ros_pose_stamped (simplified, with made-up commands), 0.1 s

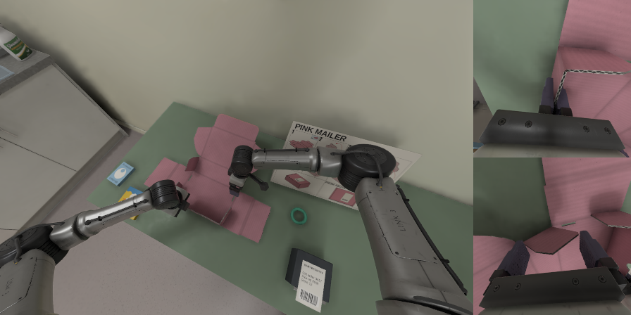R 441 -11 77, -14 6 -99, -90 41 15, 88. L 356 225 46, 1 0 -100, 91 -42 1, 2. Base. Head 0 62. Camera 225 0 713, 47 0 -88, 0 -100 0
right_pose: {position: {x: 0.4408, y: -0.0105, z: 0.0770}, orientation: {x: 0.542, y: -0.837, z: -0.062, w: 0.042}}
right_gripper: {position: 0.0877}
left_pose: {position: {x: 0.3565, y: 0.2253, z: 0.0462}, orientation: {x: 0.843, y: 0.539, z: 0.002, w: 0.004}}
left_gripper: {position: 0.0022}
base: {forward: 0.0000, left: 0.0000, turn_left: 0.000}
head: {pan: 0.002, tilt: 1.081}

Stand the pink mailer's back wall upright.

right_pose: {position: {x: 0.4234, y: -0.0039, z: 0.0869}, orientation: {x: 0.539, y: -0.840, z: -0.055, w: 0.034}}
left_pose: {position: {x: 0.3560, y: 0.2255, z: 0.0453}, orientation: {x: 0.843, y: 0.538, z: 0.001, w: 0.002}}
left_gripper: {position: 0.0005}
base: {forward: -0.0001, left: 0.0000, turn_left: 0.000}
head: {pan: 0.005, tilt: 1.080}
